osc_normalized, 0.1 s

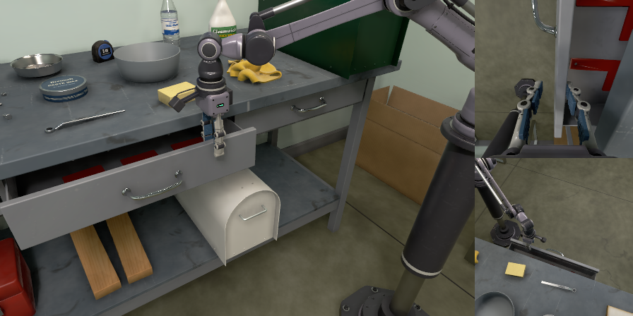R 540 -344 108, 0 0 -100, 0 -100 0, 43. Camera 871 290 547, -44 -70 -56, -85 53 1

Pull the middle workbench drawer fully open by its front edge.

[-0.004, 0.121, 0.000, 0.000, 0.000, 0.000, 0.22]
